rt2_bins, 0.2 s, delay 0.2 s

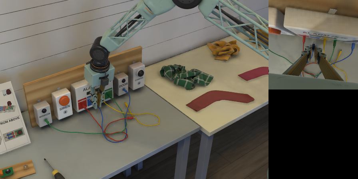R 561 -830 86, 0 -20 -98, -100 1 0, 10. Camera 1257 413 1127, -50 -66 -56, -80 59 1

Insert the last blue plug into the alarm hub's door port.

0 128 127 127 128 128 128 255
